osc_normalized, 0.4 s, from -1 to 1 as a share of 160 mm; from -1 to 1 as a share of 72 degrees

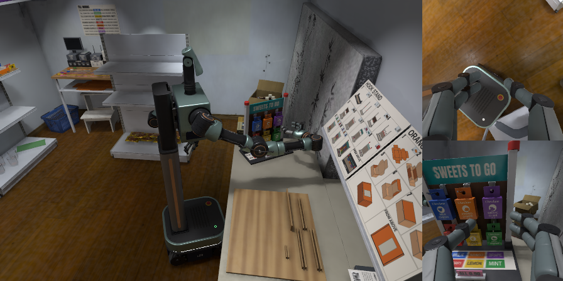R 621 -121 1028, -19 98 -8, 98 19 0, 60, tips 0 -39 146, 12 38 146, -12 38 147. L 53 293 671, -34 14 -93, 82 52 -22, 39, tips 0 29 146, 12 -28 146, -12 -28 147. Base. Camera -141 -1417 1878, 17 82 -55, 97 -23 -3

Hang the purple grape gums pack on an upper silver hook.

[-0.053, -0.046, 0.000, 0.000, 0.000, 0.000, -0.12, 0.000, -0.052, 0.000, 0.000, 0.052, 0.000, 0.000, 0.052, 0.000, 0.000, 0.000, 0.000, 0.000, 0.000, 0.000, 0.37, 0.000, 0.000, 0.000, 0.000, 0.000, 0.000, 0.000, 0.000, 0.000, 0.000, 0.000, 0.000]
